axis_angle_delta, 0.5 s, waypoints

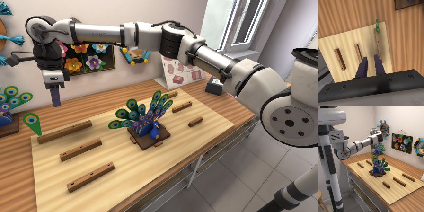R 769 380 210, 0 16 -99, 100 -1 0, 20. Base. Camera 235 367 527, 61 -52 -59, -60 -80 8

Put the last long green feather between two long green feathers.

position: 4.2 9.0 -4.1; rotation: 1.00 -0.04 0.01 10.5
base: -0.1 0.0 0.0
